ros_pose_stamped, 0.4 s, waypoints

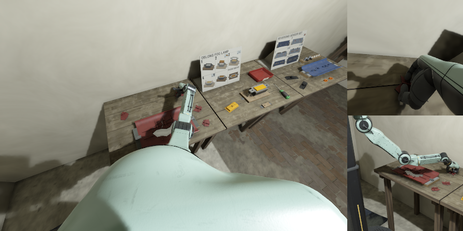R 792 -273 4, 20 28 -94, 90 -42 7, 6, tips 22 38 129, 24 75 130, 8 52 89, -14 49 80. Camera 97 -21 781, 52 -16 -84, -30 -96 0
pose: {position: {x: 0.7917, y: -0.2725, z: 0.0042}, orientation: {x: -0.827, y: -0.534, z: -0.164, w: 0.065}}
gripper: {position: 0.0063}
thumb: {thumb_x: 0.0223, thumb_y: 0.0383, thumb_z: 0.1292}
index: {index_x: 0.0237, index_y: 0.0750, index_z: 0.1302}
middle: {middle_x: 0.0077, middle_y: 0.0525, middle_z: 0.0894}
ring: {ring_x: -0.0138, ring_y: 0.0488, ring_z: 0.0796}

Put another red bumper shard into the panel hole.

pose: {position: {x: 0.7917, y: -0.2725, z: 0.0042}, orientation: {x: -0.823, y: -0.539, z: -0.164, w: 0.067}}
gripper: {position: 0.0000}
thumb: {thumb_x: 0.0223, thumb_y: 0.0429, thumb_z: 0.1286}
index: {index_x: 0.0243, index_y: 0.0684, index_z: 0.1303}
middle: {middle_x: 0.0077, middle_y: 0.0526, middle_z: 0.0897}
ring: {ring_x: -0.0137, ring_y: 0.0488, ring_z: 0.0797}
